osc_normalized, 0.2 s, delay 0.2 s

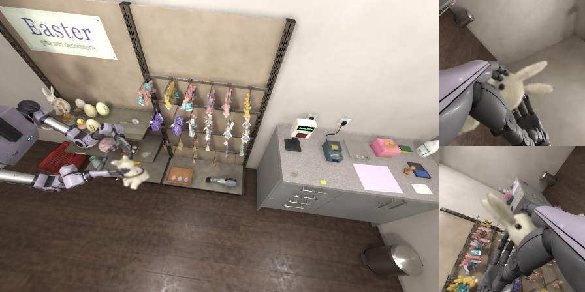R 685 -73 303, 33 94 10, 92 -30 -24, 96, tips 14 -5 124, 30 143 97, 5 153 103, -20 144 97, -44 122 85. L 689 -39 299, -11 -99 9, -96 13 23, 96, tips 15 12 123, 28 -120 114, 5 -125 122, -15 -94 122, -42 -114 94. Base. Camera 1289 -594 1194, 2 60 -80, 100 4 5

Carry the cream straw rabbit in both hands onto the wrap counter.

[0.000, 0.000, 0.000, 0.000, 0.000, 0.000, -1.00, 0.000, -0.010, 0.000, 0.000, 0.000, 0.000, 0.000, 0.001, -0.006, 0.000, 0.000, 0.000, 0.000, 0.000, 0.000, 0.000, 0.000, 0.000, 0.000, 0.000, 0.000, -1.00, 0.000, 0.000, 0.000, 0.000, 0.000, 0.000, 0.000, 0.000, 0.000, -0.002, 0.017, 0.014, 0.000, 0.000, 0.000, 0.017, 0.000, 0.000]
